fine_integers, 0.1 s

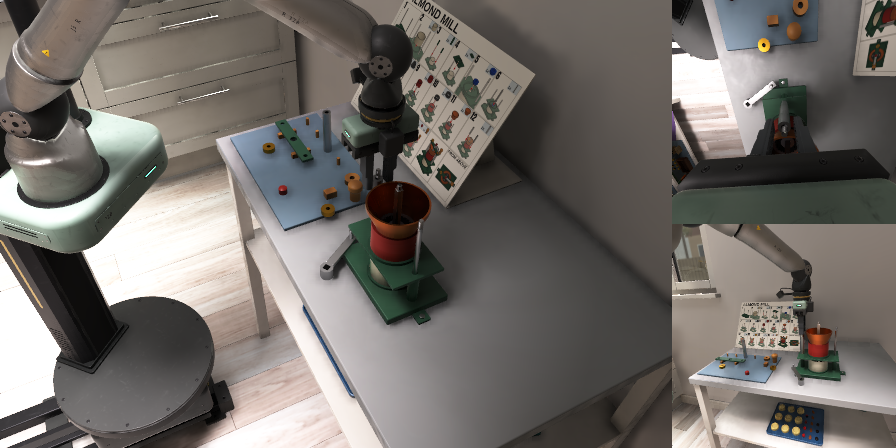R 619 111 183, 0 0 -100, 69 72 0, 27. Camera 821 -591 806, -26 66 -71, 93 36 -1
61908,11115,18302,-11651,-29160,71,2717

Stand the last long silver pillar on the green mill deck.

61300,11913,21608,-11648,-29161,78,2717
